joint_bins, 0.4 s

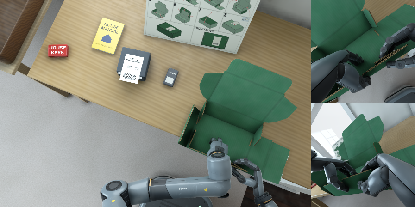R joints -23 18 -14 110 91 -35 -6, 419 -69 810, 9 96 -27, 100 -8 3, 7, tips 17 38 122, 25 62 124, 6 61 124, -14 60 121. L joints 17 24 -55 110 16 -89 63, 422 12 801, -37 -6 -93, -93 2 37, 54, tips 24 -38 121, 29 -106 123, 6 -110 123, -18 -107 121. Torso joints 689. Base. Camera 378 253 1888, 15 6 -99, 37 -93 0

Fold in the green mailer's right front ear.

128 128 128 128 128 128 128 51 128 122 129 129 134 128 128 134 128 127 134 128 128 128 128 128 128 128 128 141 128 128 128 128 128 128 128 128 128 128 128 128 128 128 128 128
